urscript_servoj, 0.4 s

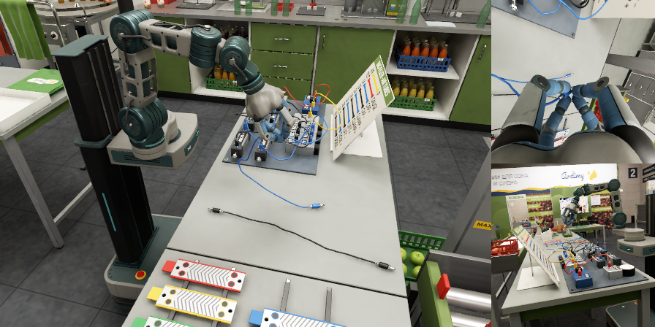R joints 78 -61 -1 104 -20 48 36, 530 -206 1084, 49 9 -87, 73 -58 36, 11, tips 0 -19 156, 10 0 151, 0 10 152, -19 0 156. Torso joints 566. Base. Camera 563 -1046 1584, -13 80 -59, 99 16 -1
servoj([1.3626, -1.0664, -0.0176, 1.8196, -0.3496, 0.8357, 0.6217])
rq_move(238)
set_thumb([0.000, -0.019, 0.156])
set_index([0.010, 0.000, 0.151])
set_middle([0.000, 0.010, 0.152])
set_ring([-0.019, 0.000, 0.156])
set_torso([0.566])
set_base([0.000, 0.000, 0.0000])

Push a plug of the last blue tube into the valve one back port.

servoj([1.2375, -0.9870, 0.0711, 1.5683, -0.5599, 1.2008, 0.6662])
rq_move(254)
set_thumb([0.000, -0.010, 0.151])
set_index([0.005, 0.000, 0.148])
set_middle([0.000, 0.005, 0.148])
set_ring([-0.003, 0.000, 0.148])
